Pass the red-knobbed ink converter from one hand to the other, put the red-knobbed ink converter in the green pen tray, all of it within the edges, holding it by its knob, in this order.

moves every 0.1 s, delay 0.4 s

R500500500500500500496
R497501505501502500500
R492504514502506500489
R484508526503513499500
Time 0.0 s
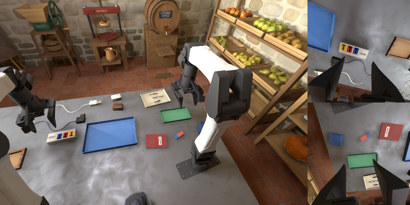C546 R542622364500600501407500464075 L380630335500600500407500464075

R477513538505522499492
R474516545508529499500
R475517547509534498491
R476517547510536498500
R477516545510537498493
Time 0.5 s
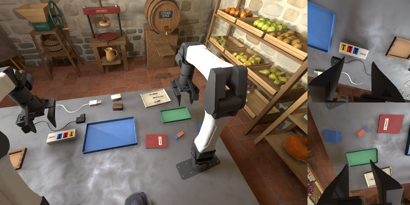C546 R536625372501600505402502479053 L380630335500600500407500464075

R477514543510537498500
R477514542510537498491
R477513541510537499500
R477513542510537499492
R478513540509534498500
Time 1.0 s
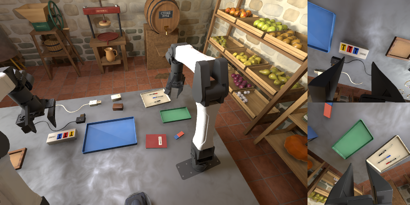C546 R525632394510598518407503536037 L380630335500600500407500464075

R481515537508530498500
R483517533507526499500
R485519529505522499500
R487521526504518499500
R489523522503514499500
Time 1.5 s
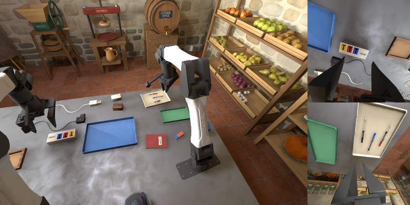C546 R514639413524594524440495580020 L380630335500600500407500464075

R490520517502510499500
R493515512
R496509507
hold
hold
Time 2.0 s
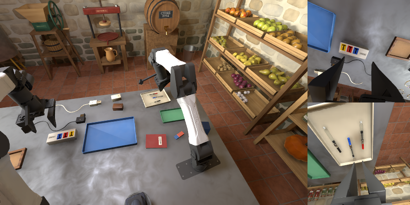C546 R508648425531592523464489593020 L380630335500600500407500464075

hold
R500501499
hold
hold
R500501500
R498504500500501500500
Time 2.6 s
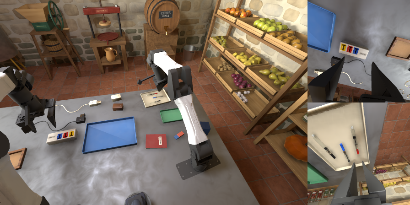C546 R507650427531592523465489593020 L380630335500600500407500464075

R496508500501502500500
R495510500502503500500
R494511500
R496509500
R497507501
R499507501
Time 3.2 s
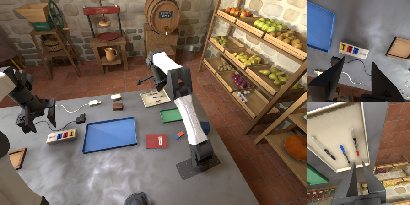C546 R506652427532592523467488594020 L380630335500600500407500464075

R499505501
R499504500
hold
hold
hold
